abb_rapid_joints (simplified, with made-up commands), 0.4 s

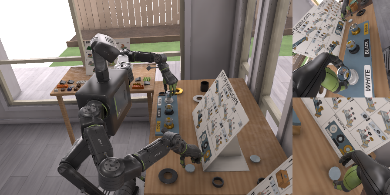R joints 82 54 -92 114 67 -50 26, 471 -143 867, -1 -1 -100, 77 64 -1, 54, tips 15 12 124, 24 81 125, 6 82 126, -10 40 65, -21 39 59. L joints 97 114 -92 135 106 -62 -26, 273 352 945, 0 1 -100, -73 69 1, 40, tips 15 -18 124, 24 -74 126, 6 -72 125, -10 -43 56, -22 -42 51. Torso joints 369. Base. Camera 567 -977 1752, -27 81 -52, 96 27 -8
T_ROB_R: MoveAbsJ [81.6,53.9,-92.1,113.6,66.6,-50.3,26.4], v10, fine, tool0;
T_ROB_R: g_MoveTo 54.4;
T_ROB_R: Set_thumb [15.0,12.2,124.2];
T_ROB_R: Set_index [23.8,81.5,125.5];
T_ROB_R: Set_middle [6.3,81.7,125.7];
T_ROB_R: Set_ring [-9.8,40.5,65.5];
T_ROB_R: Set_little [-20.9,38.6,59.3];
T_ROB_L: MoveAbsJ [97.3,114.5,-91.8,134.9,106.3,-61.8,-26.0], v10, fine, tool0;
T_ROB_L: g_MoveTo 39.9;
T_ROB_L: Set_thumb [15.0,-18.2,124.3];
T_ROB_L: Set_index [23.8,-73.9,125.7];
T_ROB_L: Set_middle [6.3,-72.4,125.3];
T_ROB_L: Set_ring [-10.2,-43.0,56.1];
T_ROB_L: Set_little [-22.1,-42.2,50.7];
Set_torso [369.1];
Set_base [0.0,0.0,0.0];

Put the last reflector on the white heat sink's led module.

T_ROB_R: g_MoveTo 54.7;
T_ROB_R: Set_thumb [15.2,12.8,124.3];
T_ROB_R: Set_index [23.8,81.3,125.5];
T_ROB_R: Set_middle [6.2,81.8,125.7];
T_ROB_R: Set_ring [-9.9,40.5,65.7];
T_ROB_R: Set_little [-20.6,38.7,58.8];
T_ROB_L: MoveAbsJ [96.5,114.6,-93.3,134.9,105.3,-60.2,-26.7], v30, fine, tool0;
T_ROB_L: g_MoveTo 24.9;
T_ROB_L: Set_thumb [15.7,-26.7,123.2];
T_ROB_L: Set_index [23.3,-68.9,125.2];
T_ROB_L: Set_middle [6.3,-69.4,125.0];
T_ROB_L: Set_ring [-10.7,-42.5,55.6];
T_ROB_L: Set_little [-21.8,-42.3,50.8];
Set_base [-0.2,-0.2,0.0];
